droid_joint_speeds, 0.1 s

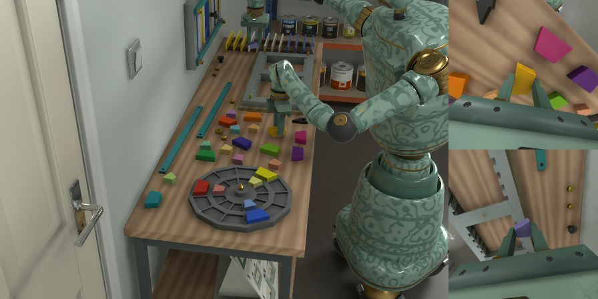R joints 131 77 -112 90 -124 116 -94, 490 -511 151, 0 -2 -100, 92 -38 1, 32. L joints 77 10 -64 90 113 -138 -57, 516 17 35, 0 0 -100, -3 100 0, 36. Torso joints 206. Base. Camera 969 1608 973, -14 -84 -53, -99 17 -1

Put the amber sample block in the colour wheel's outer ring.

[0.00, 0.00, 0.00, -0.01, 0.00, 0.00, 0.00, 0.83, 0.27, 0.20, 0.10, -0.08, 0.37, -0.16, -0.34, 0.78, 0.000, 0.000, 0.000, 0.00]
